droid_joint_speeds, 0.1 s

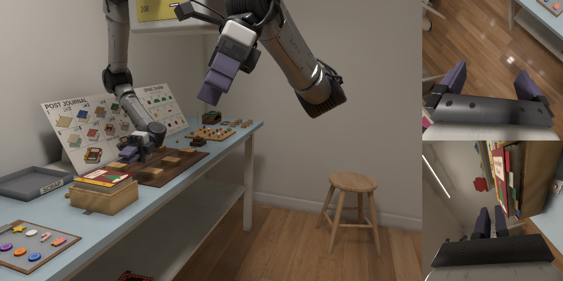R joints -16 33 -73 97 81 62 -154, 169 -103 123, 95 26 -20, -19 -5 -98, 13. L joints -18 29 26 143 42 -94 144, 330 380 384, 55 -8 -83, -63 -70 -34, 94. Torso joints 681. Base. Camera 758 720 443, -75 -61 -26, -63 78 -1

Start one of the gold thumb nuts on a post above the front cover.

[-0.09, 0.16, 0.07, 0.38, 0.09, -0.05, -0.24, 0.86, 0.00, -0.01, -0.01, 0.00, -0.01, 0.00, 0.00, 0.00, 0.001, 0.000, 0.000, 0.00]
